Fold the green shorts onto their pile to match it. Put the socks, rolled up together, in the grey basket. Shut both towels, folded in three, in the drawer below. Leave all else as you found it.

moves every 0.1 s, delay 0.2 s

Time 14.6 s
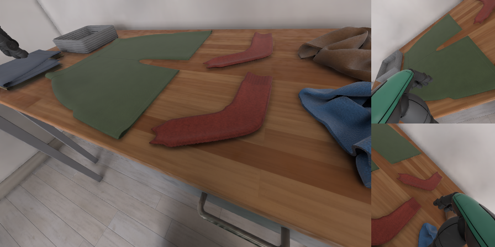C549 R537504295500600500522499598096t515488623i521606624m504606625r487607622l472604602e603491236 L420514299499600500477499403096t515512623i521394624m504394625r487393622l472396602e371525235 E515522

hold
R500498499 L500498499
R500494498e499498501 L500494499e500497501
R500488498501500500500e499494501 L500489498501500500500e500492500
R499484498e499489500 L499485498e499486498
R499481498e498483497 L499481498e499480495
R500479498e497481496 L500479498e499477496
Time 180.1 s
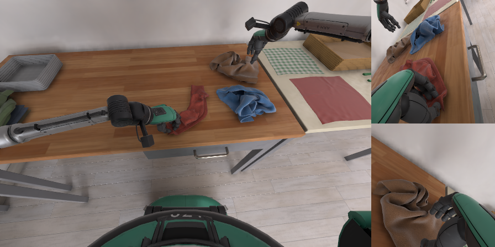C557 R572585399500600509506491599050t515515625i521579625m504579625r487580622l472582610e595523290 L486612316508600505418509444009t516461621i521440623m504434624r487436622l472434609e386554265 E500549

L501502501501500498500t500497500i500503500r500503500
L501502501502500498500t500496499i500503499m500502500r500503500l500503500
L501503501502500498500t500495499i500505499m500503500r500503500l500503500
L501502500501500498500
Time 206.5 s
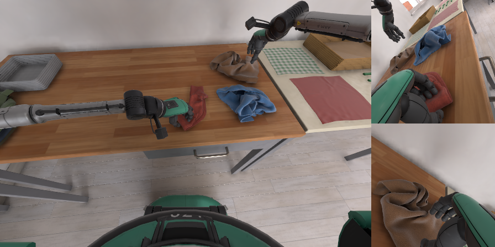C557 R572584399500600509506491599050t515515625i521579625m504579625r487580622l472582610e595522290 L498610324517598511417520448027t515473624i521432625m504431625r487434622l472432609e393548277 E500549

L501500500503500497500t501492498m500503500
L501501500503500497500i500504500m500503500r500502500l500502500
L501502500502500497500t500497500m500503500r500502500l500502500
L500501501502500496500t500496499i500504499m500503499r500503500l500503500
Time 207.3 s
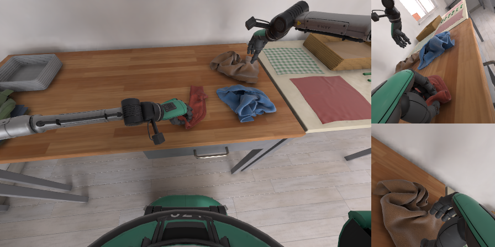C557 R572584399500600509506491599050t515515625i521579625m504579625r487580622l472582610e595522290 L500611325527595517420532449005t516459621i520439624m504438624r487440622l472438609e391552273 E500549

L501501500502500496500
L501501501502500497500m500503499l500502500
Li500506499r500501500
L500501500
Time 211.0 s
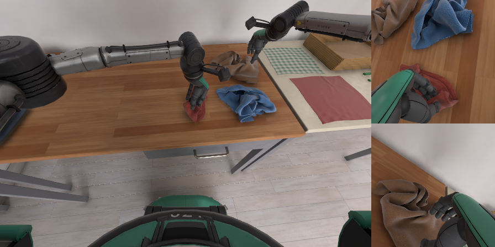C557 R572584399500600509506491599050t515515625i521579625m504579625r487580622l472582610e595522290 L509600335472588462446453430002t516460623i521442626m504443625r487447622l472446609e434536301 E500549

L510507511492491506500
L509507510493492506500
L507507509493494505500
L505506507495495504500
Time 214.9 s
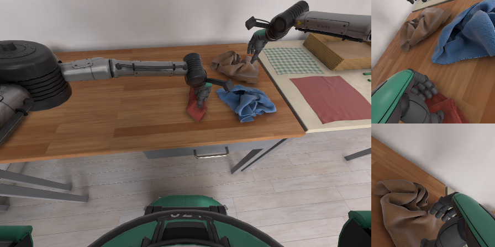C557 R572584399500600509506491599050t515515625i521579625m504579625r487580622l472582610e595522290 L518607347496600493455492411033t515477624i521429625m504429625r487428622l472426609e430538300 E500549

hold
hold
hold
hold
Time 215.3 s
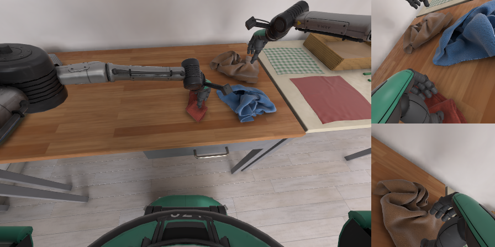C557 R572584399500600509506491599050t515515625i521579625m504579625r487580622l472582610e595522290 L518608347498600496455496411034t515478624i521428625m504428625r487427622l472426609e428538300 E500549

hold
L499500500500498500500
L499500500500496501500
L499501500499494501500
L498501501499492500500
L497502501499490500500
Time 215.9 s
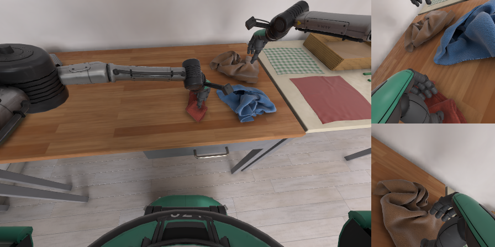C557 R572584399500600509506491599050t515515625i521579625m504579625r487580622l472582610e595522290 L518608347498600496459495409034t515478624i521428625m504428625r487427622l472426609e429538300 E500549

L498502501499489501500
L498501501499490501500
L498501500499491500500
L498501500499493500500t501501500
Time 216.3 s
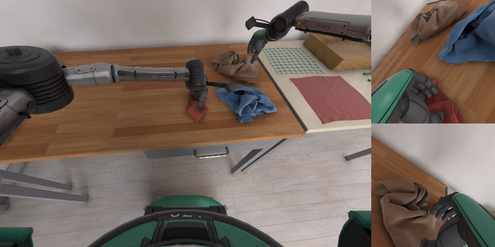C557 R572584399500600509506491599050t515515625i521579625m504579625r487580622l472582610e595522290 L517609348498600494472493404034t515478624i521428625m504428625r487427622l472426609e431539300 E500549

L499501500499495500500
hold
hold
L500500500
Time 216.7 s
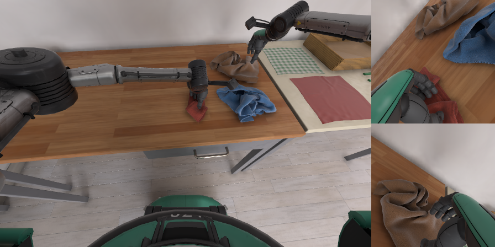C557 R572584399500600509506491599050t515515625i521579625m504579625r487580622l472582610e595522290 L516609348499600492482492402035t515478624i521428625m504428625r487427622l472426609e432540300 E500549

hold
Lt500503501i500498500m500498500r500498500l500498500
L500500500
L500500501501499500500t500504501i500497500m500497500r500498500l500497500
L500500502t501504500i500497500m500497500r500498500l500497500
L500500502i500498500m500498500
L500500502500499500500t501505499i500497500m500497500r500497500l500497500
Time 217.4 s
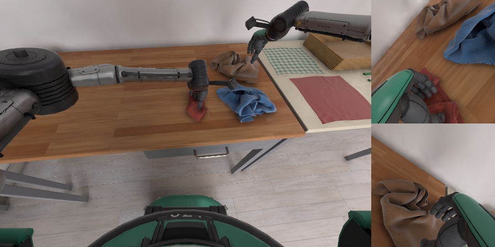C557 R572584399500600509506491599050t515515625i521579625m504579625r487580622l472582610e595522290 L516609348498600493482493402041t515482625i521425625m504425625r487425622l472423609e433540300 E500549

L500500502i500498500m500498500
L500500502500499500500t500506500i500497500m500497500r500496500l500497500
L500500502501499500500t500505500i500497500m500497500l500497500
L500500502501499500500t500506500i500496500m500496500r500496500l500496500
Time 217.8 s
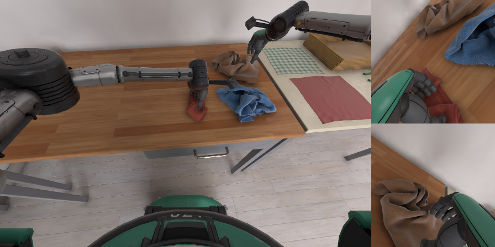C557 R572584399500600509506491599050t515515625i521579625m504579625r487580622l472582610e595522290 L516609349499600493484492402049t515486624i521423625m504422625r487422622l472420609e433540300 E500549

L500500502
L500499502500499500500t500505500i500496500m500496500r500497500l500497500
L499500502t500504500r500497500l500497500
L499500502501499500500t500505500i500496500m500496500r500496500l500497500e502496501
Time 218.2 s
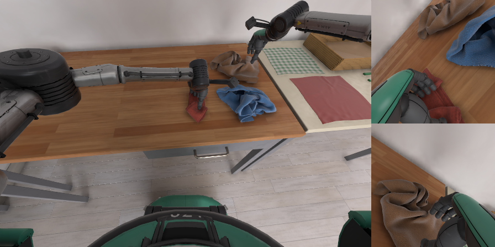C557 R572584399500600509506491599050t515515625i521579625m504579625r487580622l472582610e595522290 L516609350499600493484493401057t515491624i521419625m504419625r487418622l472416609e434541300 E500549

L499500502501499500500t500504500l501497500
L500499502t500505500i500497500m500495500r500497500
L500500502500499500500t500504500i500497500m500495500r500497500l500498499
L500500502t500504500i500496500m500493500r501497500l500498499
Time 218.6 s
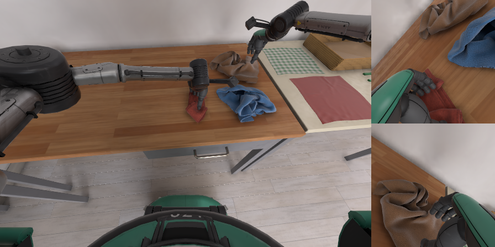C557 R572584399500600509506491599050t515515625i521579625m504579625r487580622l472582610e595522290 L516609351499600494486494401065t515495624i521415625m504416625r487414622l472411609e434540300 E500549

L500500502501499500500t500504500i500496500m500493500r501496500l500497499
L500500502501499500500t500504499i500496500m500493500l500495498
L500501502500499500500t500505499i500496500m500493500r500496500l499494498
L500501502500499500500
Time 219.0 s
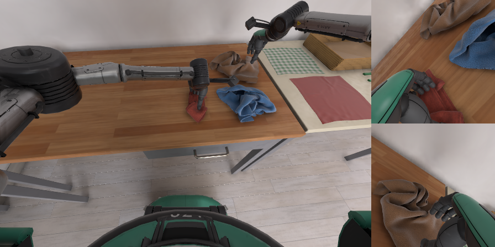C557 R572584399500600509506491599050t515515625i521579625m504579625r487580622l472582610e595522290 L516609352499600495487495401074t515499624i521411625m504409625r488410622l473411609e435540301 E500549

Lt500504500i500496500m501495500r500496500l499494498
L500500502501499500500m501498500
Lt500503500i500496500r500496500l500497498
L500500502500499500500m500501500
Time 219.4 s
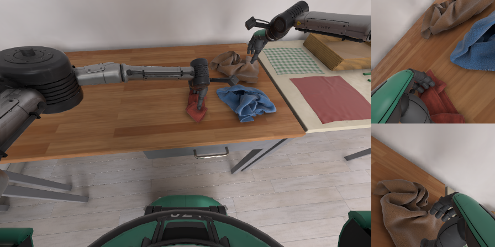C557 R572584399500600509506491599050t515515625i521579625m504579625r487580622l472582610e595522290 L516610353499600495489495401085t515504624i521406625m504402625r488406622l472405607e436540301 E500549

L500500502500499500500t500504500i500497500m499500500r500496500l500496498
L500499502
L500499502501499500500i500498500m500498500
L500500502t501502500i500497500m500497500r500498500l499496498
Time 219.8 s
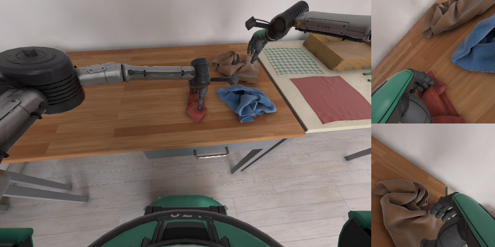C557 R572584399500600509506491599050t515515625i521579625m504579625r487580622l472582610e595522290 L516610354499600495490495401089t515507624i521403625m504402625r488402622l473405607e436540301 E500549

L500500502m500497500r500497500l499496498
L499500502500499500500t501502499i499497500m500497500r500497500l499496498
L500500502m500497500r500497500l500496498
L500500502501499500500t501502499i500498499m500497500r500497500l500496498
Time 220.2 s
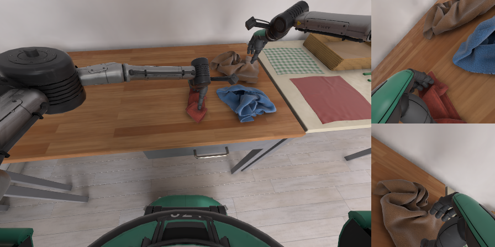C557 R572584399500600509506491599050t515515625i521579625m504579625r487580622l472582610e595522290 L516610355499600496491495400096t515510623i521399625m504399625r488398622l472401605e437540301 E500549

L500499502501499500500t500501500m500499500r500499500
Lt500502499i500497499m500497500r500497500l500497498
L500500502500499500500t500499499
Lt501497500
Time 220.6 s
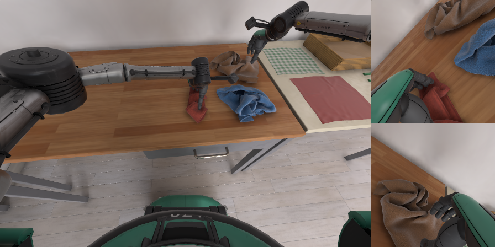C557 R572584399500600509506491599050t515515625i521579625m504579625r487580622l472582610e595522290 L516610356499600496493496400096t515512623i521400626m504397625r488396622l472398603e437540301 E500549

Lt501495501
hold
Lt500497501
hold
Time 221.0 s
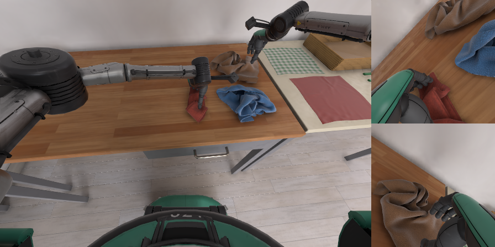C557 R572584399500600509506491599050t515515625i521579625m504579625r487580622l472582610e595522290 L516610356499600496493496400096t516509623i521395624m504394625r488394622l473399604e438541301 E500549

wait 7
L500498499501500499500t499498501
L500496499t499497501i500502501m500502500r500502500l499498499
L500495499501500500500t499499500i500501500m500501500r500501500
L500494498501500500500t500498500m500501500r500501500
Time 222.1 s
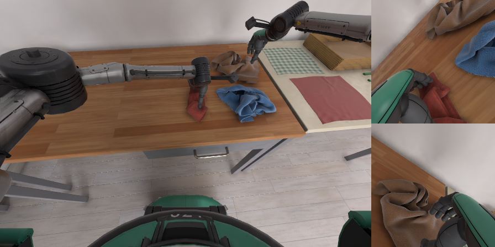C557 R572584399500600509506491599050t515515625i521579625m504579625r487580622l472582610e595522290 L516609356500600497493497400096t515507624i521395625m504395625r488394622l473399604e437540301 E500549

L500492498502500500500t500502500
L500492499502500499500i500501501m500502500r500502499l499500500
L500493499502499499500
L500494499t500498501i500504501m500503500r500501500l500502501
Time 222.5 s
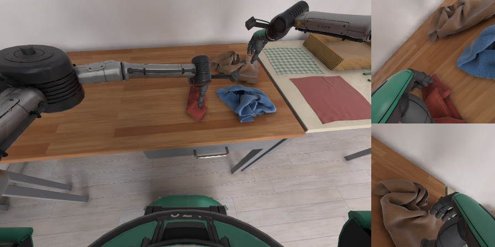C557 R572584399500600509506491599050t515515625i521579625m504579625r487580622l472582610e595522290 L516606356500600499493499400096t515508624i521396625m504396625r488396622l472398604e436539301 E500549

L500495499501499500500m500503500r500503500
L500495499500498500500t500495500i500503500m500503500r500504500l500502501
L499495500500497500500t500498500i501500500m500501500r500506500l500502501
L499496501500497500500t500494501i500502500m500502500r500505500l500502501
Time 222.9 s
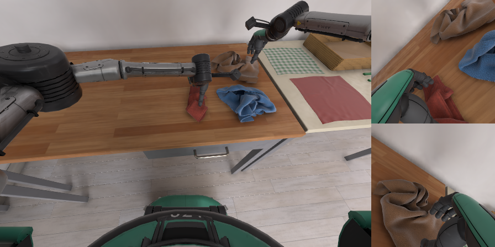C557 R572584399500600509506491599050t515515625i521579625m504579625r487580622l472582610e595522290 L516604356500600501495501400092t515506624i521400626m504399625r488398622l472402606e435539301 E500549

L499497501500497500500t500498500m500503500r500502500l500502501
L499497501500497500500t500495500i500507500m500505500r500505500l500504502
L499496501500497500500i500504499m500505500r500505500
L499496501500497500500t500496500i500505500m500507501r500505500l500504502
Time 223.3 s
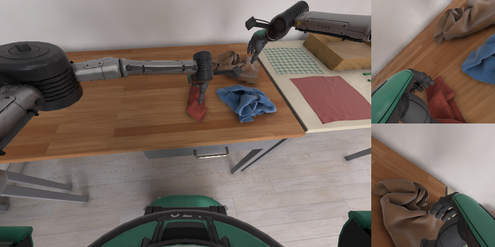C557 R572584399500600509506491599050t515515625i521579625m504579625r487580622l472582610e595522290 L516603356500600500500500400082t515501625i521404626m504403625r488404621l472405607e436538301 E500549

L498497501500497500500t500496500i500504500m500505500r500505500l500503501
L497498502500497500500t500496500i500506500m500507500r500505500l500504501
L497498503500497500500t500496500r500505500l500504500
L498498503500497500500t500496500i500505500m500505500r500505500l500502500
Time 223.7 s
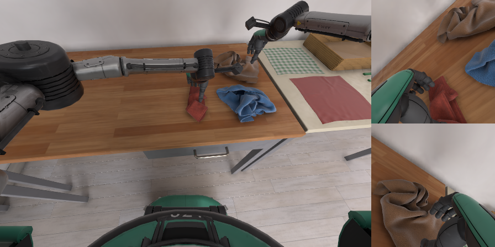C557 R572584399500600509506491599050t515515625i521579625m504579625r487580622l472582610e595522290 L515602357501600500504500400072t515497625i521410626m504409625r488410621l473411609e436538301 E500549

L498499502t500496500i500505500m500505500r500505500l499500499
L498499502500498500500t500496500i500505500m500505500r500505500l499498499
L498499502500498500500t500496500i500505500m500505500l499497498
Lt500496500l499496498
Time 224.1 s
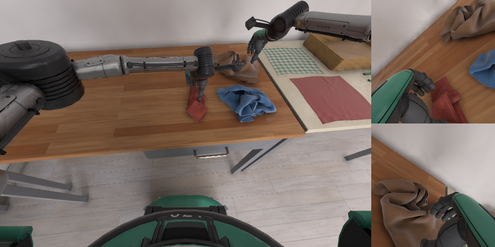C557 R572584399500600509506491599050t515515625i521579625m504579625r487580622l472582610e595522290 L514601358501600500508500400061t515492625i521416625m504416625r488417621l473418611e437538301 E500549

L500500500t500496500m500502500l499492498
Lt500496500i500503500m500502500
Lt500499500i500501500m500501500l499495498
Lt500499500l500503500
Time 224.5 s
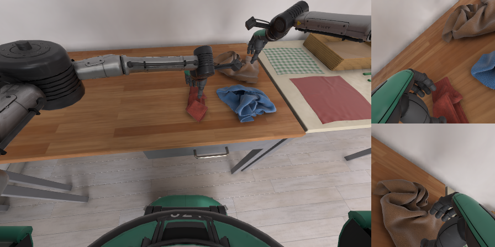C557 R572584399500600509506491599050t515515625i521579625m504579625r487580622l472582610e595522290 L514601358501600500509500400053t515487625i521420625m504420625r488419621l473414610e437538301 E500549

Li500499500l499503500
hold
Ll500502500
hold
Lt500498500i500501500m500501500r500502500l501502500
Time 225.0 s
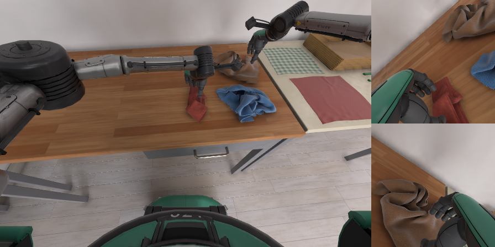C557 R572584399500600509506491599050t515515625i521579625m504579625r487580622l472582610e595522290 L514601358500600500509500400050t515486625i521421625m504421625r488419621l472415609e437538301 E500549

L502500499499500502500t500496500i500502500l501504500
L506500499496500504500t500498500m500502500l500501500
L510499499494501506500i500501500m500501500r500505500l500505500e521494502
L512499498492501507500t500495499i500503500m500502500r500507500l500507500
L514500498490501509500t499498500i500502500m500502500r500501500l500501500
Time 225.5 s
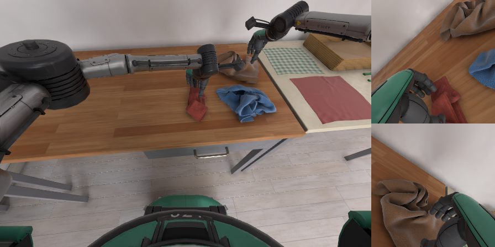C557 R572584399500600509506491599050t515515625i521579625m504579625r487580622l472582610e595522290 L515601358497600497509497400046t516483625i521422625m504422625r488421621l473418609e440538301 E500549

L515500499488501511500t499494500i500507500m500508500r500504500l500503500
L514500499488502511500t500490500i500512500m500512500r500505500l500507500e545507493
L512501498488502511500t500489500i500512500m500512500r500511500l500510500e545510489
L508503499489501510500t500490500r500512500l500511500e544506485
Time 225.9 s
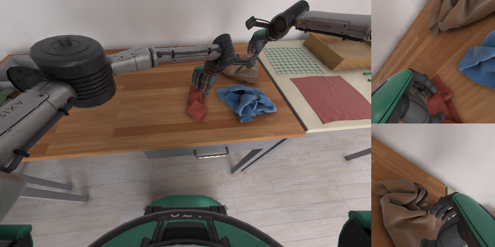C557 R572584399500600509506491599050t515515625i521579625m504579625r487580622l472582610e595522290 L521601357482597481508482402037t515479624i521427625m504427625r488426622l472423610e454536301 E500549

L505503500492501508500t500496499i500503499m500501499l500508500
L502505500496501505500t500501500i500502500m500502500r500501500l500502500
L501509500t500501500i500501500m500501500r500501500l500502500
L500511502t501494499i500503500m500502500
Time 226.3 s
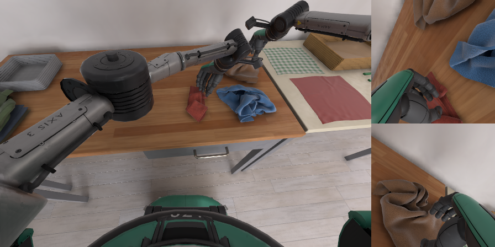C557 R572584399500600509506491599050t515515625i521579625m504579625r487580622l472582610e595522290 L523603356469589468509469405017t515469624i521437625m504436625r488439622l472436610e475539295 E500549

L500512502t500499500i500502500m500502500
L500510501t500498500m500501500
L500507501t500494498i500504499m500503499
Lt499500500i500501500m500501500
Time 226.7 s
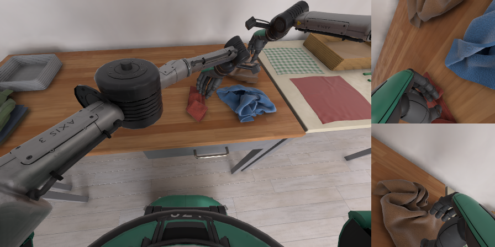C557 R572584399500600509506491599050t515515625i521579625m504579625r487580622l472582610e595522290 L523607357469589468509469405013t515467624i521440625m504438625r488439622l472437610e477541293 E500549

L500501500t500495499i500503499m500502500
Lt500503502i500498501m500500501
Lt500499500i500501500m499500500
Lt500503501i500498501m500499500
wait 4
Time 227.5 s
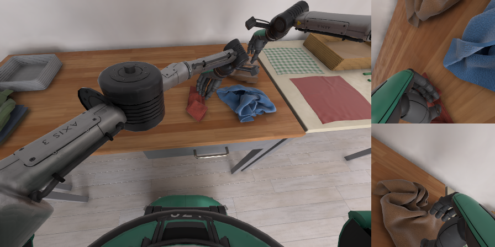C557 R572584399500600509506491599050t515515625i521579625m504579625r487580622l472582610e595522290 L523609357469589468509469405011t515466624i521440626m504439625r488439622l472437610e478542292 E500549

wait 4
L500500500
hold
L500500499
hold
L499500500
hold
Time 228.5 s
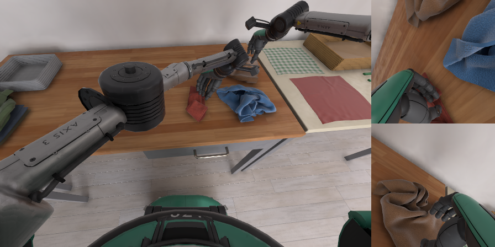C557 R572584399500600509506491599050t515515625i521579625m504579625r487580622l472582610e595522290 L523609357469589468509469405012t515466624i521440626m504439625r488439622l472437610e478542292 E500549

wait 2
L500501500
L500502500
L499502500
L499502500
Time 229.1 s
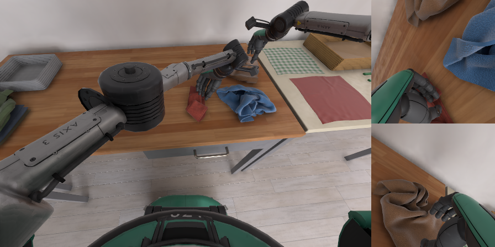C557 R572584399500600509506491599050t515515625i521579625m504579625r487580622l472582610e595522290 L523609357469589468509469405012t515466624i521440626m504439625r488439622l472437610e478542292 E500549

hold
L500500500
hold
hold
hold
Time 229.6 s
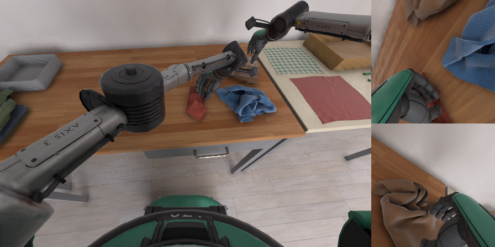C557 R572584399500600509506491599050t515515625i521579625m504579625r487580622l472582610e595522290 L523610357469589468509469405012t515466624i521440626m504439625r488439622l472437610e479542292 E500549

B502500500
B508502500
B517503500
B524504500
B526505500
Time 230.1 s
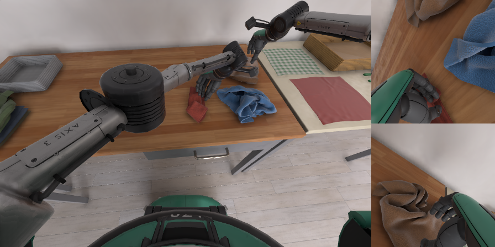C557 R572584399500600509506491599050t515515625i521579625m504579625r487580622l472582610e595523292 L523609358469590469509470405012t515466624i521440626m504439625r488439622l472437610e478543293 E500549

B525505500
B521504500
B513503500
hold
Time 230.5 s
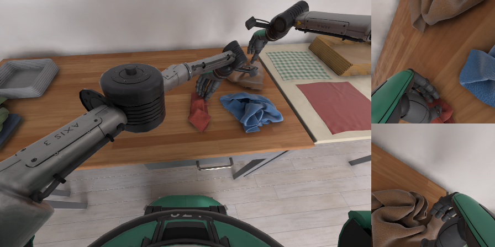C557 R572585399500600509506491599050t515515625i521579625m504579625r487580622l472582610e595522289 L523610357469589468509469405012t515466624i521440626m504439625r488439622l472437610e479542291 E500549

hold
hold
hold
hold
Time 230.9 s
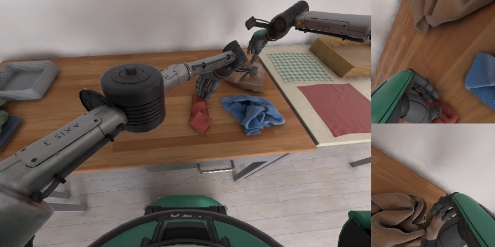C557 R572584399500600509506491599050t515515625i521579625m504579625r487580622l472582610e595522291 L523610357469589468509469405012t515466624i521440626m504439625r488439622l472437610e479543292 E500549

hold
hold
hold
L499494498t500501500i500499500
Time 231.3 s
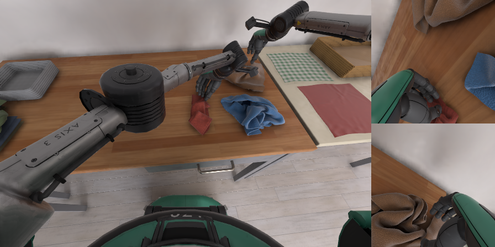C557 R572584399500600509506491599050t515515625i521579625m504579625r487580622l472582610e595522290 L523610357469589468509469405012t515466624i521440626m504439625r488439622l472437610e479542292 E500549

L497489497t500502500i500498500m500499500r500499500l500499500
L495484495
L494482492500501500500t500502500i500498500m500498500r500497500l500498500
L494483489503504497500t500502500i500498500m500497500l500497500
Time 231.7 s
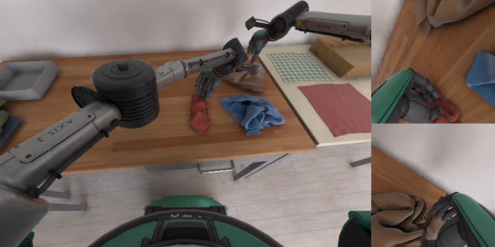C557 R572584399500600509506491599050t515515625i521579625m504579625r487580622l472582610e595522290 L522606356469590468509470405014t515468624i521439626m504439625r488438622l472436610e473541295 E500549

L493487486505508495500t500502500i500498500r500497500
L492490484507510494500t500504500i500496500m500497500r500497500l500496500
L493491482507511493500t500502500i500498500l500498500
L493493481507512493500t500504500i500496500m500496500r500496500l500496500
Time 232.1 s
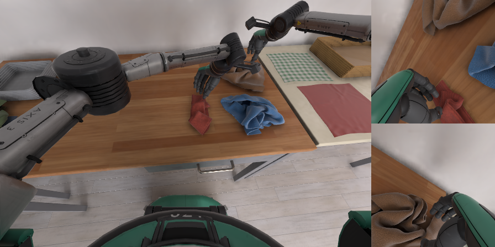C557 R572584399500600509506491599050t515515625i521579625m504579625r487580622l472582610e595522290 L519600351472593478498477403020t515470624i521436626m504436625r488435622l472433610e455539300 E500549

L494494480508512493500t500502500i500498500m500498500r500498500l500498500e461497501
L494496479508512493500t500505500i500495500m500495500r500496500l500495500
L495496479507512493500t500502500i500498500m500498500r500499500l500498500
L495498479506512493500t500505500i500496500m500496500r500496500l500496500
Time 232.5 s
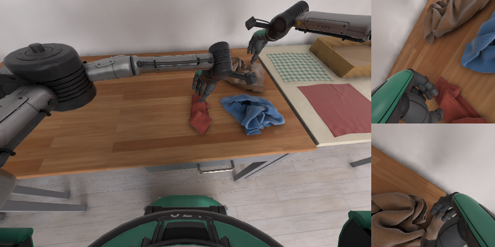C557 R572584399500600509506491599050t515515625i521579625m504579625r487580622l472582610e595522290 L517598344478597493481489402026t515473624i521433626m504433625r488432622l472430610e442539301 E500549

L495500480506512493500
L495501481505513493500
L495501481503513493500m500499500
L496501481503513493500
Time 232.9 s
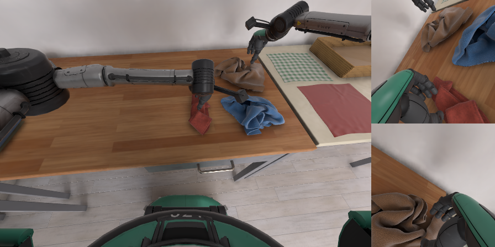C557 R572584399500600509506491599050t515515625i521579625m504579625r487580622l472582610e595522290 L515597336489599506463502407035t515478624i521429626m504428625r488428622l472426610e428540299 E500549

L496503481503514493500e474501490
L496504482503514494500
L496504482502514494500
L497504483502513493500
